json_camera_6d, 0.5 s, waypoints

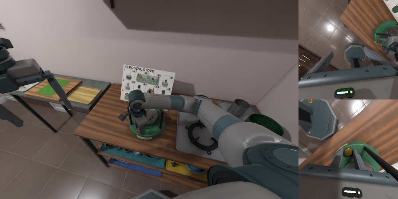R -63 182 680, -3 70 71, -49 -63 60, 39. L -351 44 374, 0 72 70, 84 -38 39, 128. Base. Camera 689, 0 -72 -70
{"right": {"position": [-0.063, 0.182, 0.680], "rotation": [-0.869, 0.338, -0.362, -0.494, -0.629, 0.600], "gripper": 0.039}, "left": {"position": [-0.351, 0.044, 0.374], "rotation": [-0.547, -0.581, 0.602, 0.837, -0.383, 0.391], "gripper": 0.128}, "base": [0.000, 0.000, 0.000]}

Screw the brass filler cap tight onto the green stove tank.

{"right": {"position": [-0.064, 0.182, 0.680], "rotation": [-0.461, 0.625, -0.631, -0.887, -0.348, 0.303], "gripper": 0.039}, "left": {"position": [-0.351, 0.044, 0.374], "rotation": [-0.547, -0.582, 0.602, 0.837, -0.382, 0.392], "gripper": 0.128}, "base": [0.000, 0.000, 0.001]}
